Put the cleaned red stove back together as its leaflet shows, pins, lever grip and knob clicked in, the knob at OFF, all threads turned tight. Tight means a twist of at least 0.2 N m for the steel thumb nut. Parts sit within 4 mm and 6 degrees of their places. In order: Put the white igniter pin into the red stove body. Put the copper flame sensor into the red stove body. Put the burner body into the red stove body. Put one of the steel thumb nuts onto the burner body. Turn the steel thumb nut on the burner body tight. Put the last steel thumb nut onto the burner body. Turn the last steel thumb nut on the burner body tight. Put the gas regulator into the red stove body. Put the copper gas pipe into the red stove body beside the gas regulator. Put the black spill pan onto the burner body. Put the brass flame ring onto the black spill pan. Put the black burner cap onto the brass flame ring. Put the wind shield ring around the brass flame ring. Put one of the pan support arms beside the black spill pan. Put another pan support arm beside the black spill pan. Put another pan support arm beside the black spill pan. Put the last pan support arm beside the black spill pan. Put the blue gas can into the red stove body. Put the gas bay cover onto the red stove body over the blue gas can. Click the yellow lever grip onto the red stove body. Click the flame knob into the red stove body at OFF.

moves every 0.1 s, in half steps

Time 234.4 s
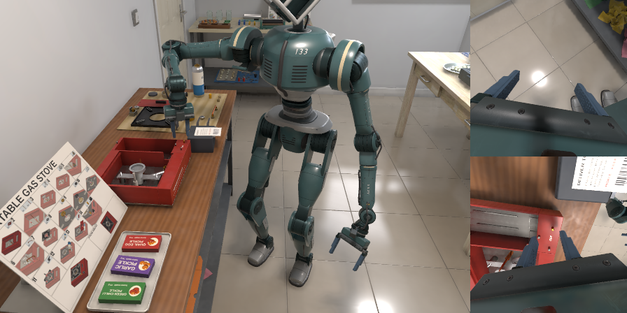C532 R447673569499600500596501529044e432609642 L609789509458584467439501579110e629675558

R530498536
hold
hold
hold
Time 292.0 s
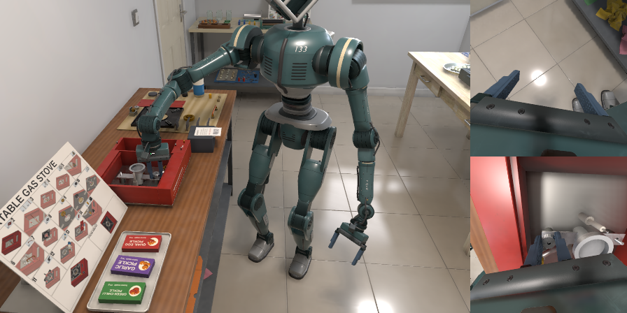C532 R427692523500600500402500482024e444626595 L610789516458584467439501579110e630675565

R500502500500500500510
hold
R500500500
hold
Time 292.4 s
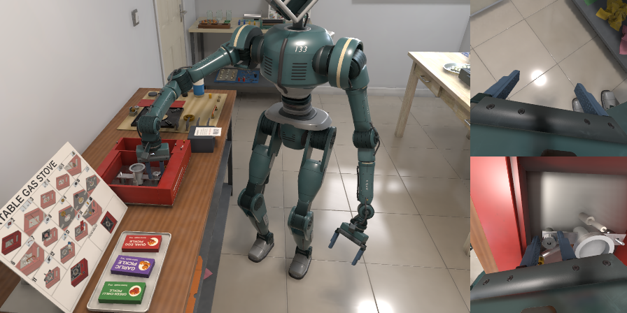C532 R427693523500600500402500482034e445626595 L610789516458584467439501579110e630675565

hold
hold
R500500500500458500500e496490501
R500500500500416500500
R500498500500396500500
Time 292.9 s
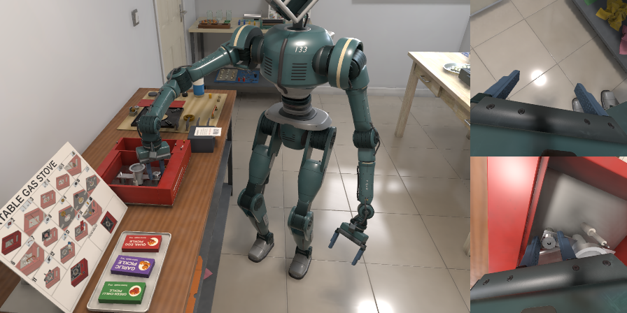C532 R427693523500600500415500447034e444625596 L610790516458584467439501579110e630675566

R498500500500394500500
R498500500500394500500
R500500500502394500500
R500500500502394500500e499490498
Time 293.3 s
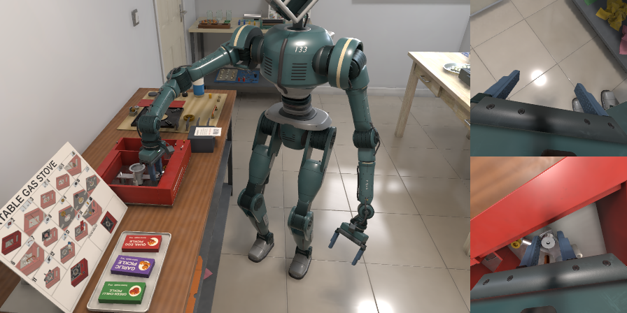C532 R427693523500600500476500403034e444625596 L610789516458584467439501579110e630675566

R500500500502394500500
R500498500500394500500
R500498500500402500500
R500500500500438500500
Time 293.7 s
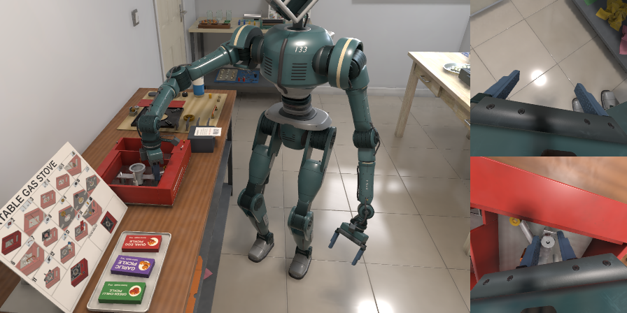C532 R427692523500600499546499411034e443623596 L610789516458584467439501579110e630675566

R500500500502476500500
hold
R500500498500500500500
hold
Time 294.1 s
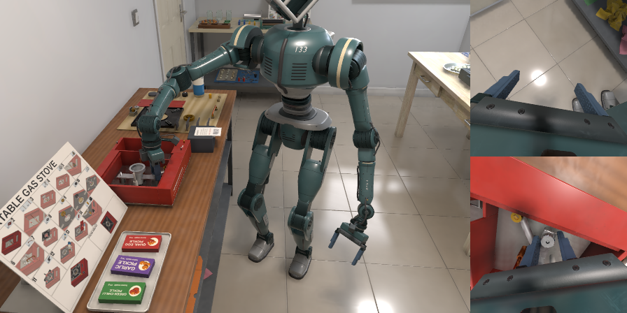C532 R427692523500600500550500413034e443623595 L610789516458584467439501579110e630675566

R500500500500500500466
hold
hold
hold
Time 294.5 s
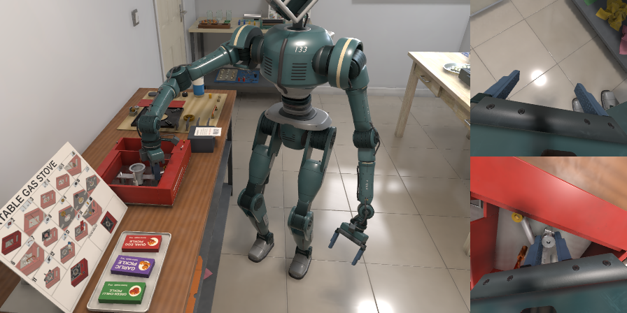C532 R427692523499600500550500413025e443623596 L610789516458584467439501579110e630675566

R502500499500506500500
R502500499498542500500
R502500499498582500500e500500500
R502500499498606500500
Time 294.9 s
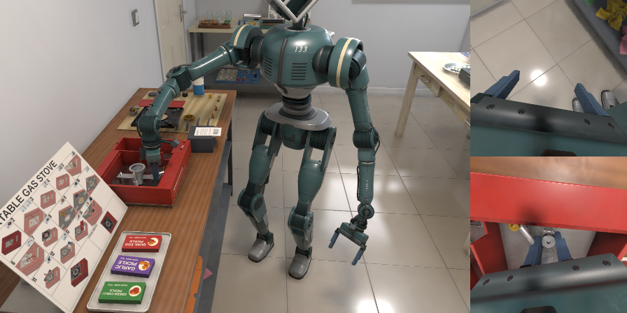C532 R427692523499600500524500403025e443624596 L610789516458584467439501579110e630675565

R500500498498608500500
R500500498498610500500e500502498
R500500498498610500500
R500500498498608500500
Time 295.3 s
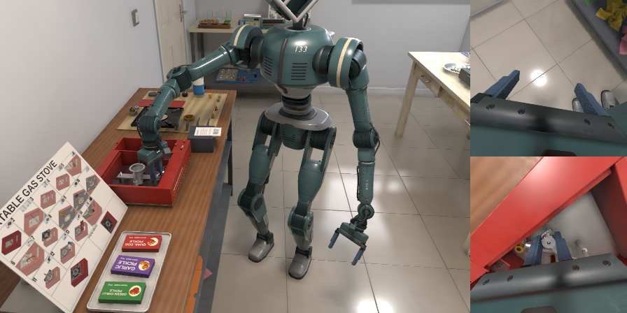C532 R427692523500600500442500419025e444624596 L610789516458584467439501579110e630675565

R500500498498610500500
R498500500500610500500
R498502500500602500500e502498500
R500502502500568500500
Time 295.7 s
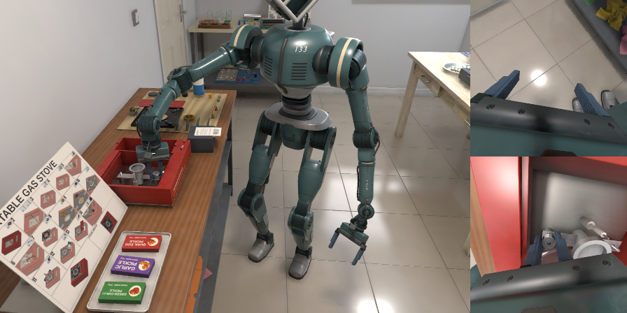C532 R427692523500600500402500478025e444625595 L610789516458584467439501579110e630675565

hold
hold
hold
R500500500500500500510
